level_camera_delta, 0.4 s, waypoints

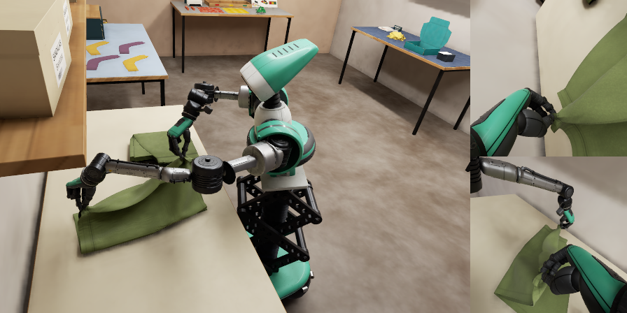R -134 729 1072, 17 97 -19, -81 3 -58, 0, tips 19 45 122, 26 56 126, 6 51 123, -10 43 56, -22 42 51. L -443 834 859, -13 95 -30, 69 -13 -71, 0, tips 18 -50 120, 25 -59 126, 5 -45 120, -10 -43 56, -22 -42 51. Base. Camera 1748, 5 56 83, 100 -9 0

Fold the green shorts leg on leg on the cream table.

R502499499500500500501t503535477i493478489m498485490r500500500l501500500 L502499499500500500500t503469479i494526488m500509494r500500500l500500500 B505492504
